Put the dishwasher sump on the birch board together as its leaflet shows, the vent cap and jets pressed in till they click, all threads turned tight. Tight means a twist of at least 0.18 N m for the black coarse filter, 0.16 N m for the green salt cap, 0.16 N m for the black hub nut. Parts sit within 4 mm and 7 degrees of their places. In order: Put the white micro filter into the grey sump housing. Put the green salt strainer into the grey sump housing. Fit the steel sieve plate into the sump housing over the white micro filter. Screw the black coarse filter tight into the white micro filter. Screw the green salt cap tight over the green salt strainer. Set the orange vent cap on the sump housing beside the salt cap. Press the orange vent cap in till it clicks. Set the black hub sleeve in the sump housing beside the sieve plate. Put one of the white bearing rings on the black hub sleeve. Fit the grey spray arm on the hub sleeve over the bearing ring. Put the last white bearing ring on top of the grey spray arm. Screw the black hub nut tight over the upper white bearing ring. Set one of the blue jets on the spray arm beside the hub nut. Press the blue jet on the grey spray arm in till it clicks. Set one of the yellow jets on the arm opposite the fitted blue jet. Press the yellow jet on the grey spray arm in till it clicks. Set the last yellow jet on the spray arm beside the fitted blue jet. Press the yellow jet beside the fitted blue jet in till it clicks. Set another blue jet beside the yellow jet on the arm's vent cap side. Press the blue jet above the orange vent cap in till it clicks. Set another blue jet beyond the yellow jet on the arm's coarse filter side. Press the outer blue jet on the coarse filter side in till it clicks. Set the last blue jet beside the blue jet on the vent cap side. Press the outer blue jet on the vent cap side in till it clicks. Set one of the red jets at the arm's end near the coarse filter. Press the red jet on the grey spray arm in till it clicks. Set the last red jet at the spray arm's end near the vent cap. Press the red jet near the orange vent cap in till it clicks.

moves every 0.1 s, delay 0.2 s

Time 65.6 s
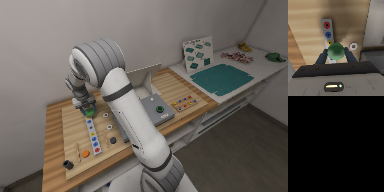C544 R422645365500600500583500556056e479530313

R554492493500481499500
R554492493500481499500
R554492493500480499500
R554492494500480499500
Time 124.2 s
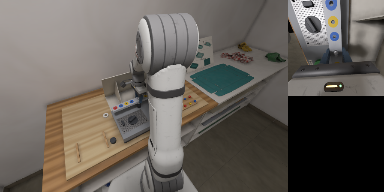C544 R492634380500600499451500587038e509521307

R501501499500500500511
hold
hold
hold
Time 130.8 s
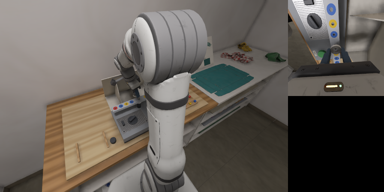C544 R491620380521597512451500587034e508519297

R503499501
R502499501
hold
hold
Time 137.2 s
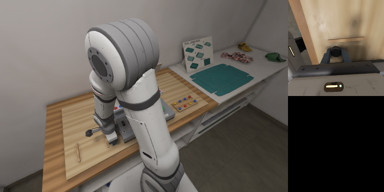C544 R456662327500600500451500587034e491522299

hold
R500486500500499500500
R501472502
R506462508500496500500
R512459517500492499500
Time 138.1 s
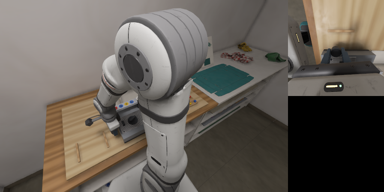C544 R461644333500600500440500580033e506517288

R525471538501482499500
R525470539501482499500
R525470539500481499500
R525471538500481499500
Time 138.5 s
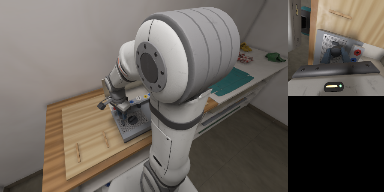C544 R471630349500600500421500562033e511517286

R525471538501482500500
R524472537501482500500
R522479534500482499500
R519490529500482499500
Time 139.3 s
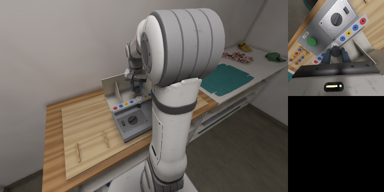C544 R490612378500600500401500512033e511518295

R501510500501496500500
R500506500501497500500
R500504500
R500503500
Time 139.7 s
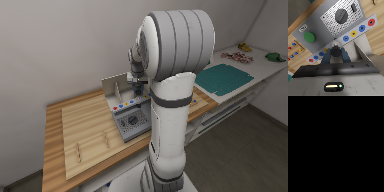C544 R492618380500600500400500500033e511519299

hold
hold
hold
hold
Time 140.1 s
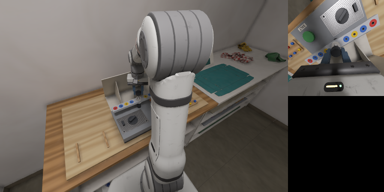C544 R492620380500600501400500498033e511519299

hold
R500507500
R500514500
R500515500
R500512499
R500510499
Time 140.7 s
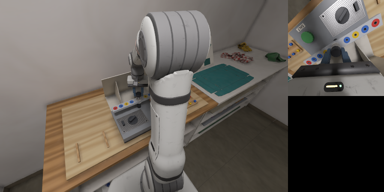C544 R492624380500600500400500498033e511519301

R500509500500503500500
R500506500499521500500
R500502499499541501500
R500502499500551500500
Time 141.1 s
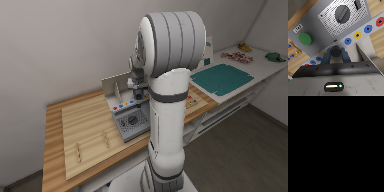C544 R492627380500600501400500504033e510520303

R500502499499553501500
R500502499499553501500
R500502499500553501500
R500502499500553501500
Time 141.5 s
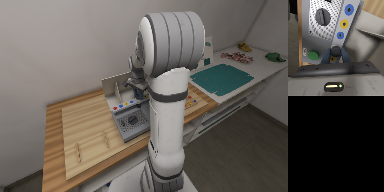C544 R492627380501600500436500577033e510520303

R500502499500553501500
R500502499500553501500
R500502499500553501500
R500501498500553501500
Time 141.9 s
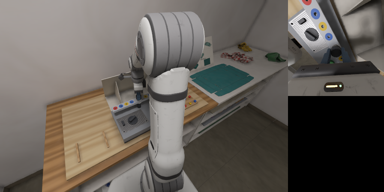C544 R491627380501600500498500600033e510520303

R500501498500553501500
R500501498500553501500
R500501498500553501500
R500501498500552501500
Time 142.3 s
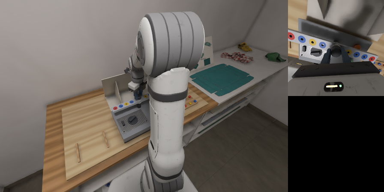C544 R491627380500600500576500565033e510520303

R500501498499552501500
R500501498499553501500
R500501498500553501500
R499501498500553502500
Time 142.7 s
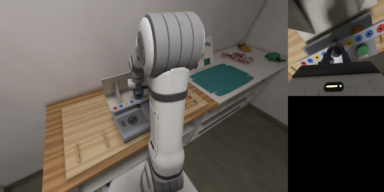C544 R492628380501600500600499503033e510520303

R499501498500553502500
R499500498500553502500
R499500498500553502500
R499500498500553502500
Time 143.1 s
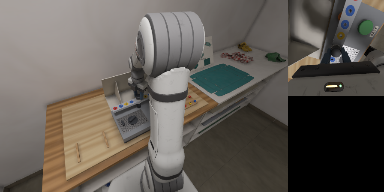C544 R492628380501600500566500425033e510520303

R499500498500553502500
R499500498500553502500
R499500499500553501500
R499500499501553501500
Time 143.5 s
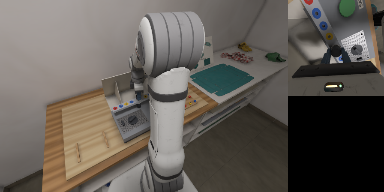C544 R492628380500600500494500400033e510520303

R499500499501553501500
R499500499500553501500
R499499499500549501500
R499499499500531500500
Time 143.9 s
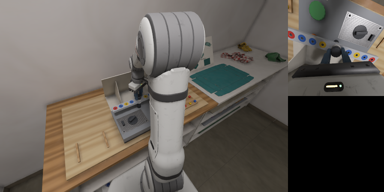C544 R492628380500600500426500433033e510520303

R499499499500512500500
hold
hold
R499499499500501500510
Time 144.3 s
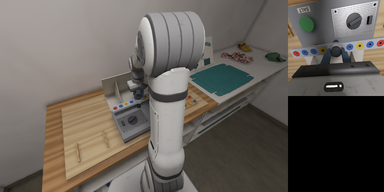C544 R492628380500600500410501456033e510520303

R499499499500497500509
R500499500500478500500
R500500500500458500500
R500500500500449500500
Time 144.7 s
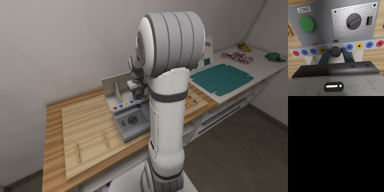C544 R492628380501600500413501451042e510520303

R500500500500447500500
R500500500500447500500
R500500500500447499500
R500499500500447499500
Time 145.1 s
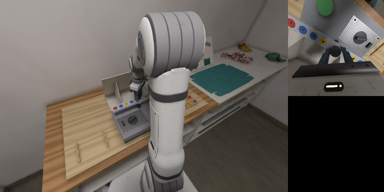C544 R492628380500600500469500405042e510520303

R500499500500446500500
R500500500500446500500
R500500500500447500500
R500500500500447499500
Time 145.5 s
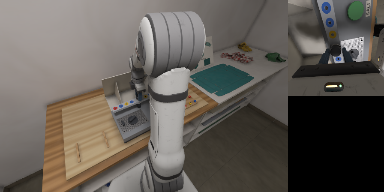C544 R492628380500600500547500412042e510520303

R500500500500447499500
R500500500500447500500
R500500500500447500500
R501500500500446499500
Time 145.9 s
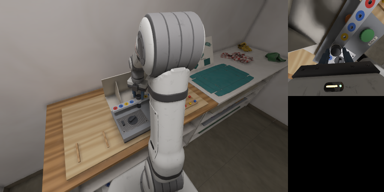C544 R491628380500600500596500471042e510520303

R500500500500446499500
R500500500500447500500
R500500499500447500500
R500500499500447499500
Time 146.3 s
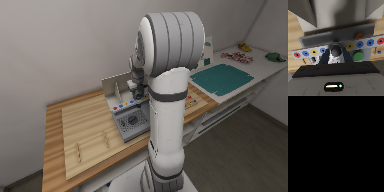C544 R492628380500600500587500549042e510520303

R500499500501447499500
R500500501500446500500
R500500500500446500500
R500500500500447499500
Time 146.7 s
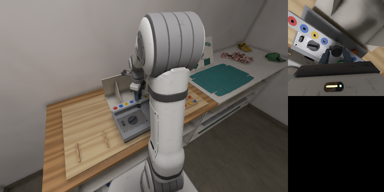C544 R492628380500600500516500599042e510520303

R500499499500451499480
R500500500500469500500
R500500500500493500500
R501500499500521500500
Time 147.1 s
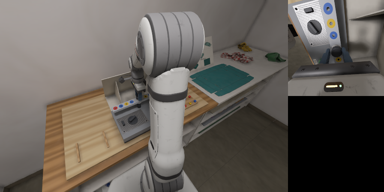C544 R491628380500600500452501588034e510520303

R501500499500543501500
R501500499500552501500
R501500499500554500500
R501500499500555500500
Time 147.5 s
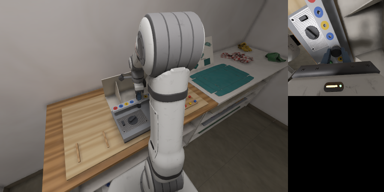C544 R492628380500600500490500600033e510520303

R501500498500555501500
R501500498500554501500
R501500498500554501500
R500500498499555501500
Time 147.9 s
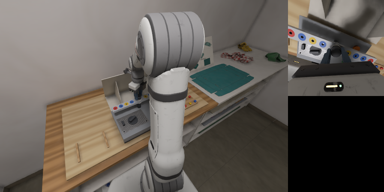C544 R492628380500600500564500577033e510520303

R500500497499555501500
R500500497499554501500
R500500497499554501500
R499500497500555501500
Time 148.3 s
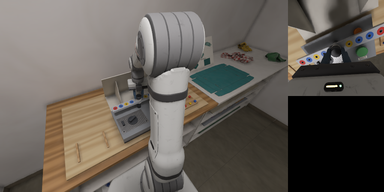C544 R492628380500600500600500498033e510520303

R499500497500555502500
R499500497500554502500
R499500498500554502500
R499500498500554502500
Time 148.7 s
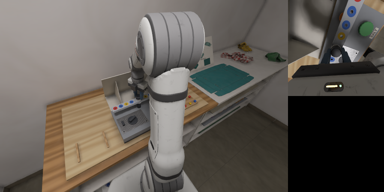C544 R492628380501600500569500428033e510520303

R498500498500555502500
R498500498500555502500
R498500498501554501500
R498500499501554501500
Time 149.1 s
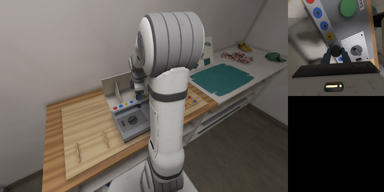C544 R492628380500600500496500400033e510520303

R498500499501555501500
R499500499501555501500
R499500499501551501500
R499500499500532501500
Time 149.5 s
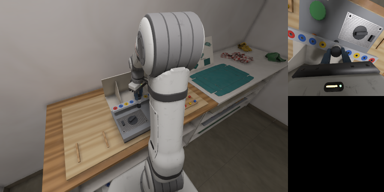C544 R492628380500600500426500433033e510520303

R499500500500512500500
hold
hold
R499500500500501500510
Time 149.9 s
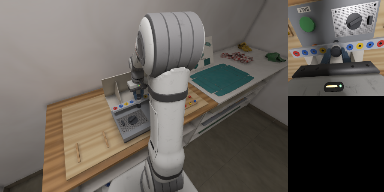C544 R492628380501600500410501456033e510520303

R499500500500498500509
R499500500500479500500
R499500500500458500500
R500500500500449500500
R501500500500447500500
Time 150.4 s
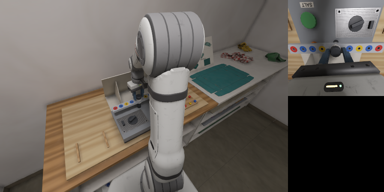C544 R492628380500600500421500438042e510520303

R500500500500447500500
R500500500500447500500
R500500500500447499500
R500500500500446499500
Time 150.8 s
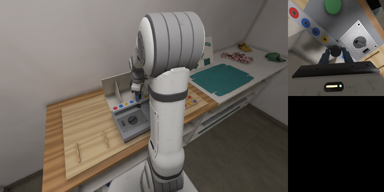C544 R491628380500600500488500401042e510520303

R500499499500446500500
R500499499500447500500
R500500500500447500500
R500500500500447499500
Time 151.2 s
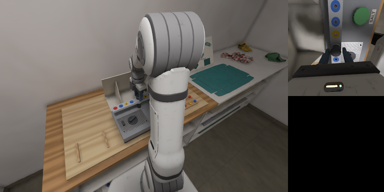C544 R491628380500600500571500429042e510520303

R500500500500447499500
R500500500500447500500
R500500500500447500500
R501500500500446499500
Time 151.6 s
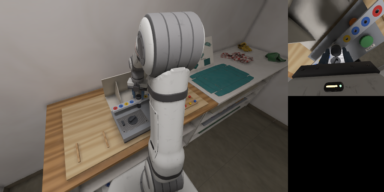C544 R491628380500600500600500491042e510520303

R500500500500446499500
R500500500500447500500
R500500500500447500500
R500499500501447500500
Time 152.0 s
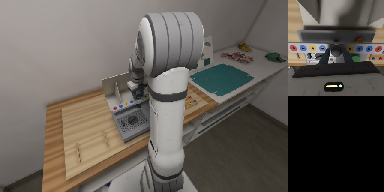C544 R491628380500600499576500565042e510520304

R500499500501447499500
R500500500500447499500
R500500500500447499500
R500500500500450500480
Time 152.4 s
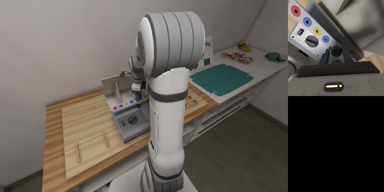C544 R492628380500600500507500600042e510520303

R500500499500469500500
R500500500500493500500
R500500500500521500500
R501500499500543500500
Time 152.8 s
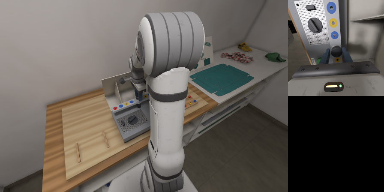C544 R491628380500600500453500588034e510520303

R501500499500552500500
R501500499500554501500
R501500499500554501500
R501500498500554501500
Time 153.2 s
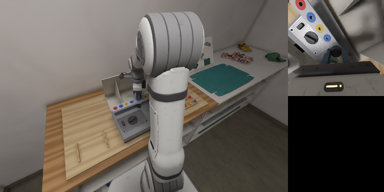C544 R491628380500600500521500598033e510520303

R501500498500554501500
R501500498499554501500
R501500497499554501500
R500500497499554501500
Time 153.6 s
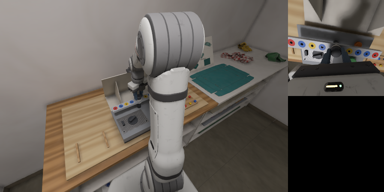C544 R492628380500600500579500562033e510520303

R500500497499554501500
R500500497499554501500
R499500497499554502500
R499500497500554502500
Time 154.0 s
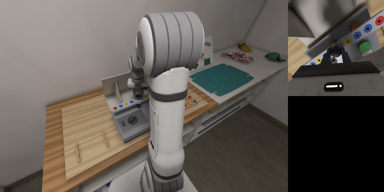C544 R492628380501600500599499487033e510520303

R499500497500554502500
R499500497500554502500
R498500498500554502500
R498500498500554502500
